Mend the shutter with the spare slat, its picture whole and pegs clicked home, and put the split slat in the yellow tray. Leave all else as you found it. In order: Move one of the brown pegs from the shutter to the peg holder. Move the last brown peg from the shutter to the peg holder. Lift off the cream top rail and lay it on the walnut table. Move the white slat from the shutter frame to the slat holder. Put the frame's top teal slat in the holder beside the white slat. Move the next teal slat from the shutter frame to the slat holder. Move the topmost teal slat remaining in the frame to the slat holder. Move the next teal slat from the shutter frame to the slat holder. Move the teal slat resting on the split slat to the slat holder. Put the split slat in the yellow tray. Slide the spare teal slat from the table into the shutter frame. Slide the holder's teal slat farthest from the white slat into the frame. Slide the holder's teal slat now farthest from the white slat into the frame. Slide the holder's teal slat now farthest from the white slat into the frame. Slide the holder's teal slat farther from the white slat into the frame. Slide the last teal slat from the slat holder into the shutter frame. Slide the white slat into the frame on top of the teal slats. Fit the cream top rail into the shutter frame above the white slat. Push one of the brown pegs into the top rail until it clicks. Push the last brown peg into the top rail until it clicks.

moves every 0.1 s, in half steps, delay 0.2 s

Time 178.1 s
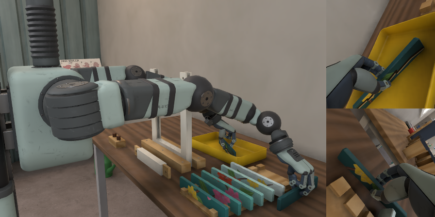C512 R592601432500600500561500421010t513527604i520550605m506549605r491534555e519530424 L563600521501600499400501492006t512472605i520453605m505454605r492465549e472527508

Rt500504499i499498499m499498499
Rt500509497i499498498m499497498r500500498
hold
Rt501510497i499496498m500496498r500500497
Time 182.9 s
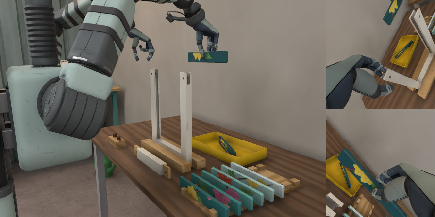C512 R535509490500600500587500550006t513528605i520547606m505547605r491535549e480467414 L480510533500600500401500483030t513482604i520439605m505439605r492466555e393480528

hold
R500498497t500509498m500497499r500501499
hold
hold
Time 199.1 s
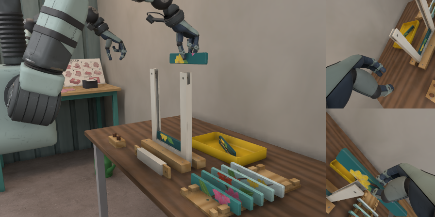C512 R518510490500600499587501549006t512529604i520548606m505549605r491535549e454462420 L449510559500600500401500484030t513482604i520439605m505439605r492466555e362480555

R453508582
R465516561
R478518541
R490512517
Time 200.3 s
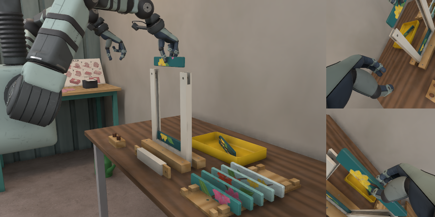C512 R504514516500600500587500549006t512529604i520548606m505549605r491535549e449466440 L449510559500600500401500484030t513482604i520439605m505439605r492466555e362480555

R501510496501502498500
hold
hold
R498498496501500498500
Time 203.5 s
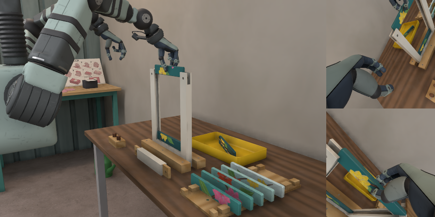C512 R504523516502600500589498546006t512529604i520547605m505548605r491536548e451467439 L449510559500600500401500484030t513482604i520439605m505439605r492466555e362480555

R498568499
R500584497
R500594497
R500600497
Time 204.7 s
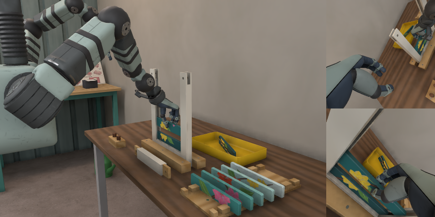C512 R504578516502600500589498545007t512529604i520547605m505548604r491536548e466484451 L449510559500600500401500484030t513482604i520439605m505439605r492466555e362480555

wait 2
R500500497t501503500i500499500m500499500
Rt500499500i500499500m500499500
Ri500501500m500501500
hold
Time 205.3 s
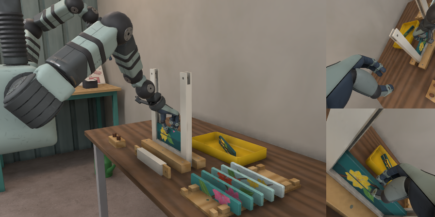C512 R504582516502600500589498545008t512527605i520547605m505548605r491536548e468488453 L449510559500600500401500484030t513482604i520439605m505439605r492466555e362480555

R500496497t500499500i500502500m500502500
R498490499i500502500m500502500
R498472499t500496500i500504500m500504500
R498454496500498500500
R491444481500494503500t500498500i500505500m500503500r500499503
R480446463499492504500m500502501r500499504e502460450
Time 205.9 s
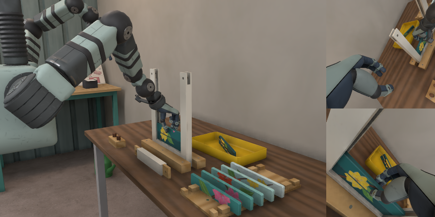C512 R504579516502600500589498545012t512526604i520550605m505551604r491536548e467486452 L449510559500600500401500484030t513482604i520439605m505439605r492466555e362480555

R468468435500494503500m500502501r500499505
R461492412r500499504
R466506401r500499503
R478510397r500499502
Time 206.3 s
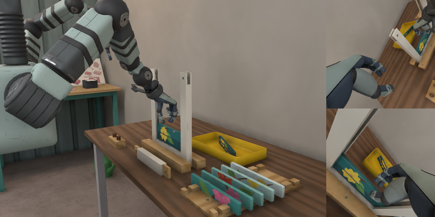C512 R500570508500600500587500549018t512523604i520555605m505554605r491535552e467478442 L449510559500600499401500484030t513482604i520439605m505439605r492466555e362480555

R503516398
R526520400r500500501
R541520404
R547520405
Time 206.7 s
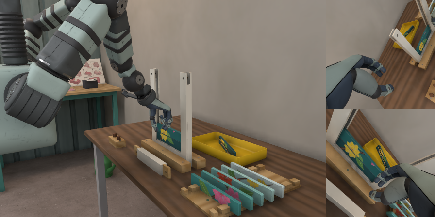C512 R496572487500600501587500549019t512523604i520555605m505555605r492534555e469472428 L449510559500600499401500484030t513482604i520439605m505439605r492466555e362480555

R551518406
R554516406
R557510408
R558506411497500500500e512532399
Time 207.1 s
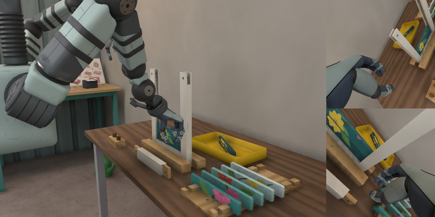C512 R506576467500600501587500549019t512523604i520555605m505555605r492534555e476475409 L449510559500600499401500484030t513482604i520439605m505439605r492466555e362480555

R559504412
R559502412
R558506414500500500500
R555514421
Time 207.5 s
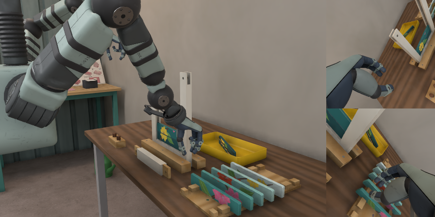C512 R519578448500600500587500549019t512523604i520555605m505555605r492534555e478481388 L449510559500600500401500484030t513482604i520439605m505439605r492466555e362480555

R540538442
R523558465
R509564484
R501556496
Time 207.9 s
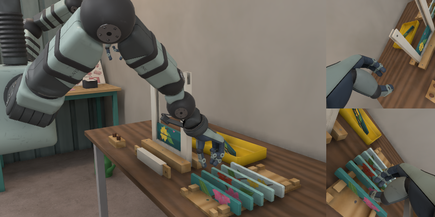C512 R530582433499600501587500550019t512523604i520555605m505555605r492534555e478489374 L449510559500600500401500484030t513482604i520439605m505439605r492466555e362480555

R497546500
R497538500
R496522499
hold
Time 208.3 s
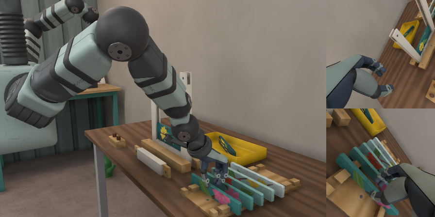C512 R531594431499600500587500550019t512523604i520555605m505555605r492534555e483496375 L449510559500600500401500484030t513482604i520439605m505439605r492466555e362480555

R498498499
hold
Rt500502500i500499500m500498500
R500500500t500505500i500495500m500495500
R502504501m500495500
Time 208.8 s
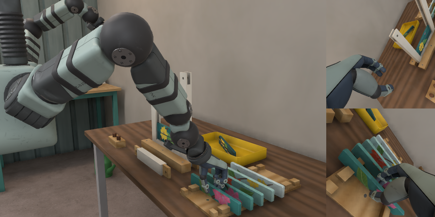C512 R531597431500600500587500550019t512523604i520555605m505555605r492534555e484498375 L449510559500600500401500484030t513482604i520439605m505439605r492466555e362480555

R503504502t500505500i500495500m500495500
R503504502t500505500i500495500m500495500
R500504500i500495500m500494500
R498504499t500499500m500500499
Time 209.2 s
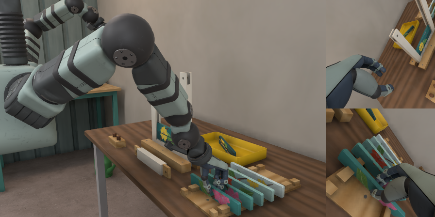C512 R532598431500600500587500550010t512528605i520550605m505550606r492534555e485498376 L449510559500600500401500484030t513482604i520439605m505439605r492466555e362480555

Rt501506498i500499499m500498498
Rt501510497i499498499m500497498r500500497
hold
Ri499496499
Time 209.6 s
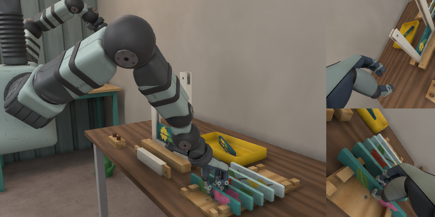C512 R532599431500600500587500550008t512528605i520547606m505548605r492534555e485499376 L449510559500600500401500484030t513482604i520439605m505439605r492466555e362480555

Rm499495498r500500498
Rr500500498
Rr500500498
hold
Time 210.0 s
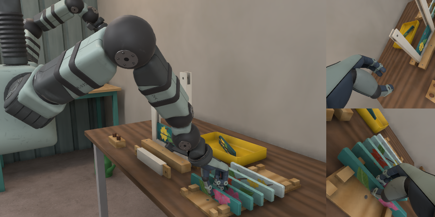C512 R532599431500600500587500550006t512530605i520548606m505548605r492534552e485499376 L449510559500600500401500484030t513482604i520439605m505439605r492466555e362480555

Rm500496498r500501498
hold
hold
R499500502
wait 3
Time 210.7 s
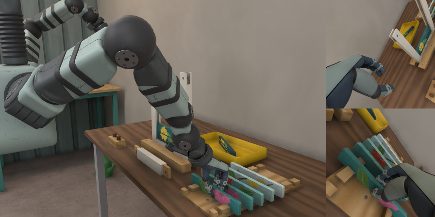C512 R532599431500600500587500549006t512530605i520548606m505548605r492535549e486499376 L449510559500600500401500484030t513482604i520439605m505439605r492466555e362480555

R498476499e492492494
R497450500e479476487
R499422502e469460488
R499404502e461450492
R500394507e460446498
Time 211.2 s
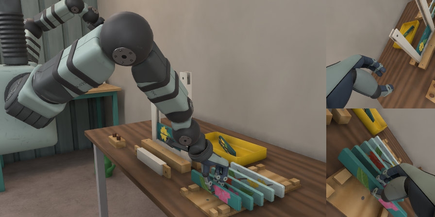C512 R532594431500600501587500550006t512529605i520548606m505548605r492535549e483496375 L449510559500600500401499484030t513482604i520439605m505439605r492466555e362480555

R502392514e462448507
R505394524e467450518
R508396530
R508396533
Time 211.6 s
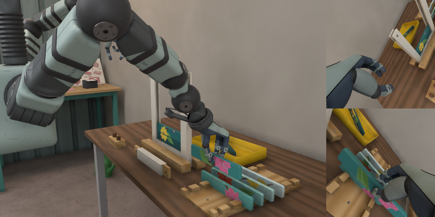C512 R533573433500600500587500550006t512529605i520548606m505548605r492535549e475485374 L449510559500600500401500484030t513482604i520439605m505439605r492466555e362480555

R508396533
R508396533
R508398533
R508396533
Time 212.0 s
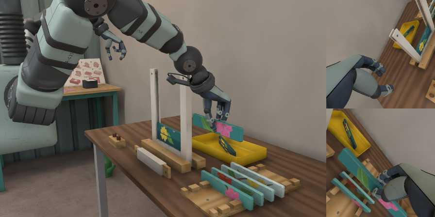C512 R535551440500600500587500550006t512530605i520548606m505548605r492535549e468476379 L449510559500600500401500484030t513482604i520439605m505439605r492466555e362480555

R505398534
R499402542
R494410552
R483422567
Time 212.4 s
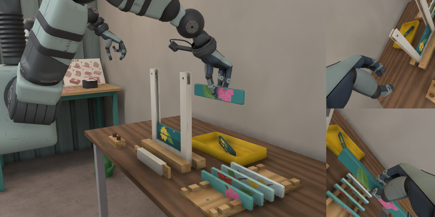C512 R536529447500600500587500550006t512530605i520548606m505548605r492535549e463468388 L449510559500600500401500484030t513482604i520439605m505439605r492466555e362480555

R471438578
R460458585
R454474590501500498500
R450488592i499495498m500497499r500501499
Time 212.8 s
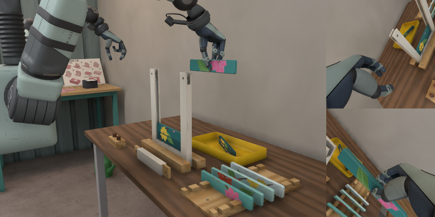C512 R533513461500600499587501550006t512530605i520548606m505548605r492535549e459463400 L449510559500600500401500484030t513482604i520439605m505439605r492466555e362480555

R448496591
R447498590
R447498590e490506565
R445498591
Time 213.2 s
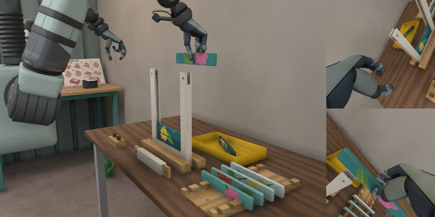C512 R523510481500600499587500550006t512529605i520548606m505548606r491536548e455462413 L449510559500600500401500484030t513482604i520439605m505439605r492466555e362480555

R447500590
R450504585
R454508580
R465514561
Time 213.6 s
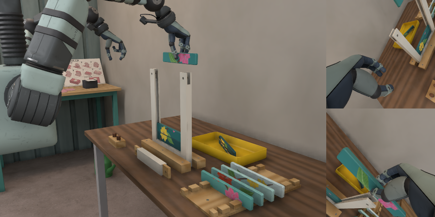C512 R511510501500600499587500550006t512530605i520548605m505548606r491536548e452463428 L449510559500600500401500484030t513482604i520439605m505439605r492466555e362480555

R479518539
R491512516
hold
hold
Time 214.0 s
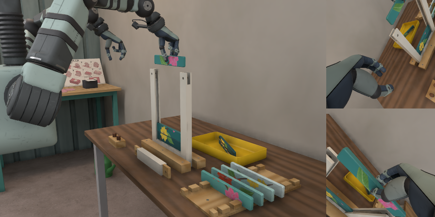C512 R504513515500600499587500549006t512530605i520548605m505548606r491536548e449466439 L449510559500600499401500484030t513482604i520439605m505439605r492466555e362480554

hold
hold
hold
hold
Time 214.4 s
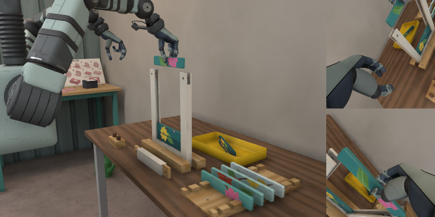C512 R504513516500600500587500550006t512530605i520548605m505548606r491536548e449466440 L449510559500600500401500484030t513482604i520439605m505439605r492466555e362480554

hold
hold
R499504494501502498500
R499508494500502497500
R501510496498502496500
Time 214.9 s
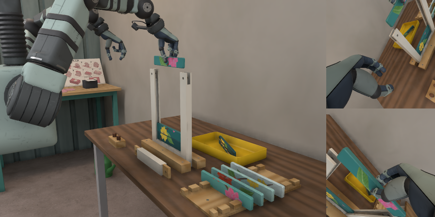C512 R504513516500600500587500549006t512530605i520548605m505548606r491536548e449466440 L449510559500600500401500484030t513482604i520439605m505439605r492466555e362480554

R501510496498502496500
hold
hold
hold
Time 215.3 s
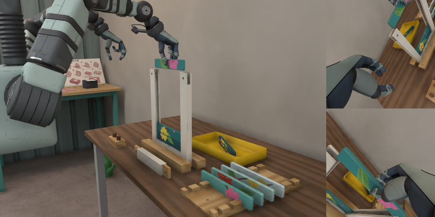C512 R504516516503600499588498548006t512530605i520548605m505548606r491536548e448466440 L449510559500600500401500484030t513482604i520439605m505439605r492466555e362480554

hold
R497500498497500500500
hold
R498502499
R500504497
R500508497
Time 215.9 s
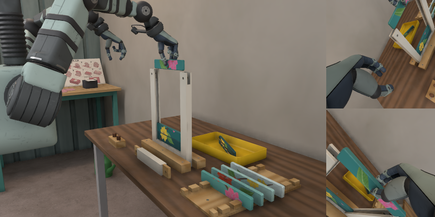C512 R504516516502600497588499548006t512530605i520548605m505548606r491536548e448467441 L449510559500600500401500484030t513482604i520439605m505439605r492466555e362480554

R500508497
R500506497
R498504496
hold
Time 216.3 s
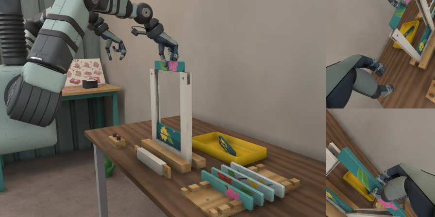C512 R504518516503600497588499548006t512530605i520548605m505548606r491536548e448467441 L449510559500600500401500484030t513482604i520439605m505439605r492466555e362480554

hold
hold
R500516497
R500534497
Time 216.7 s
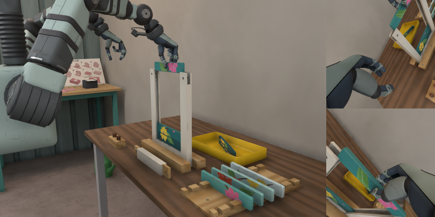C512 R504518516502600497588499548006t512530605i520548605m505548606r491536548e449467441 L449510559500600500401500484030t513482604i520439605m505439605r492466555e362480554

R498546496
R498550496
R500562497
R500574497
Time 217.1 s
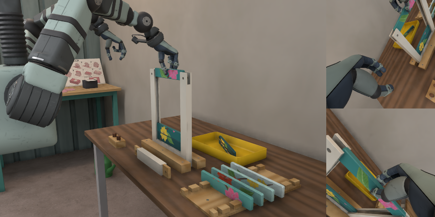C512 R504526516502600497588499548006t512530605i520548605m505548606r491536548e450467440 L449510559500600500401500484030t513482604i520439605m505439605r492466555e362480554

R500588497
R500598497
R500602497
R498600499t502508498
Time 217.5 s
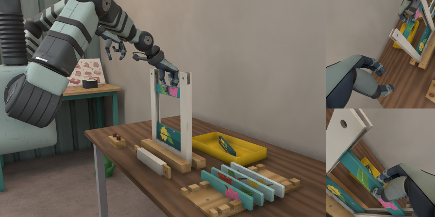C512 R504543515502600497588499548006t512530605i520548605m505548606r491536548e455470442 L449510559500600500401500484030t513482604i520439605m505439605r492466555e362480554

R500594497
R500586497e531540525
R500566497
R500542497
